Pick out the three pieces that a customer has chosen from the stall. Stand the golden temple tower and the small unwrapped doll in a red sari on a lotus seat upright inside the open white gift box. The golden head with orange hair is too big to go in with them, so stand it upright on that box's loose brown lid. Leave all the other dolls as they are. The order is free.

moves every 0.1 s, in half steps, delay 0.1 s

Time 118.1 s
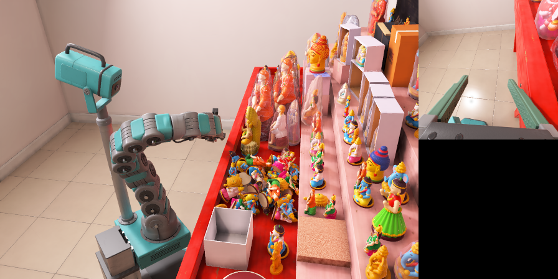C530 R487700608495561579596525487080e437643526

hold
R500494500
R500482500e500482500
R500470500e501468498
R502470501e503468499
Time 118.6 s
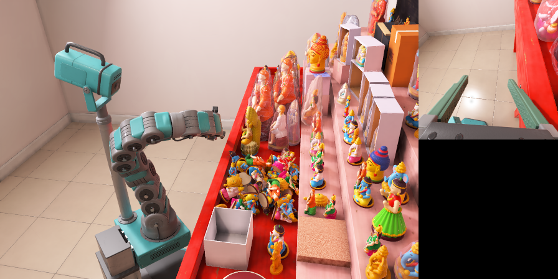C530 R487696608495561579596525487080e437640526

R500484500e500482500
hold
hold
R504496499500500500486
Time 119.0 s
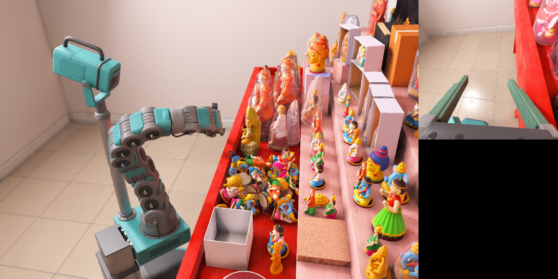C530 R487694608495561579596525487080e437637526

R513480500503504499500
R523458500504506495500
R536432500508510490500
R550412502510514489500
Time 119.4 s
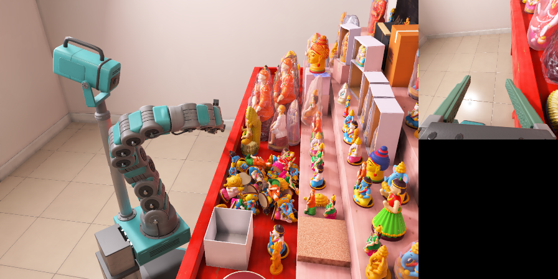C530 R490688608499560580596523484066e437636527

R556402503513516487500
R559400501513518487500
R559398499513518486500
R561398502513518486500
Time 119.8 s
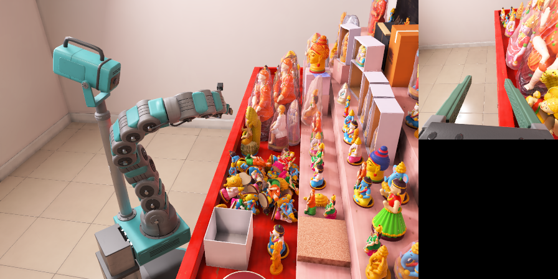C530 R502667608514553584595516474066e435631528

R568398500513520486500
R573404498514522484500
R579406498517524482500
R581412498516526484500
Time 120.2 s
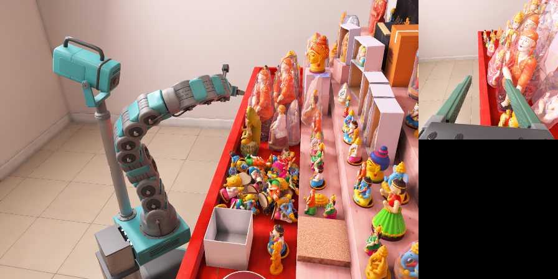C530 R519643608534541585591507460066e438626532

R587414494517528482500
R591416493517528481500
R595422495517528482500
R599426496517530482500
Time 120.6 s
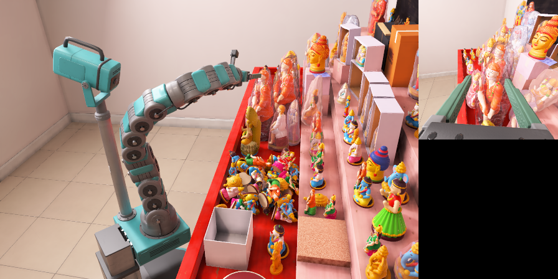C530 R535627608552528581584502446066e441624535

R604434500517530482500
R606444507515528482500
R609452510515528482500
R612460513514526484500
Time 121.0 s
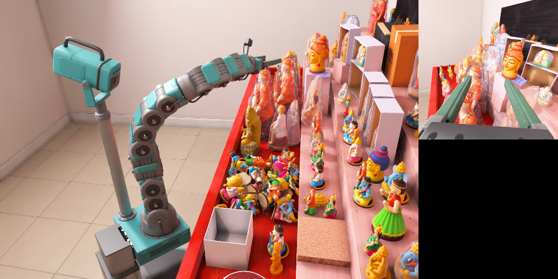C530 R557614609569513571571499430066e451623543

R612468520514524484500
R612478524513522486500
R606480524511520487500
R599480519511520487500
